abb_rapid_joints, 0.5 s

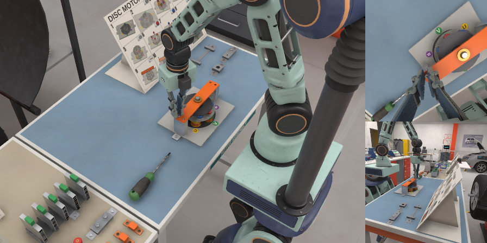R joints -33 15 -36 134 16 35 8, 363 3 96, 0 1 -100, -39 -92 -1, 9. Torso joints 389. Base. Camera -149 731 1039, 37 -55 -75, -82 -57 1
MoveAbsJ [-33.0,15.0,-35.7,133.9,16.0,35.1,8.0], vmax, fine, tool0;
g_MoveTo 9.0;
Set_torso [389.4];
Set_base [0.0,0.0,0.0];

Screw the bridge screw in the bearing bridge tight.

MoveAbsJ [-40.2,16.2,-44.1,134.5,19.7,35.5,41.9], vmax, fine, tool0;
g_MoveTo 0.1;
Set_base [-0.1,-0.2,0.0];
